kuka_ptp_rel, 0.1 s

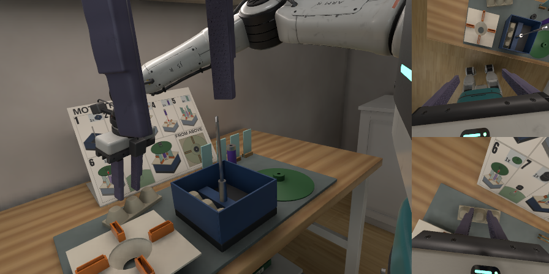R joints 103 24 -124 69 -80 57 46, 646 -198 71, 29 -2 -96, -5 -100 0, 39. L joints 124 8 -82 96 -55 97 -86, 303 -35 328, 0 0 -100, 0 -100 0, 128. Torso joints 339. Camera 169 149 364, 52 -80 -30, -85 -52 -10

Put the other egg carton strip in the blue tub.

R: PTP_REL {A1 -0.37, A2 0.04, A3 -0.15, A4 0.12, A5 -0.32, A6 -0.44, A7 0.26}
